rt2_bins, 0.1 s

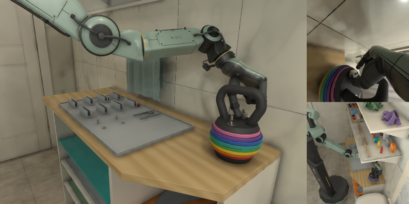R 303 -720 134, -47 -2 -88, 5 -100 0, 20, tips 17 28 149, 20 81 150, 8 52 90, -13 48 80. Base. Camera -331 -515 345, 95 13 -29, 14 -99 1

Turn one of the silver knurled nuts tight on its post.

0 127 131 128 127 132 138 219 128 128 128 128 128 128 128 128 128 128 128 128 128 128 128
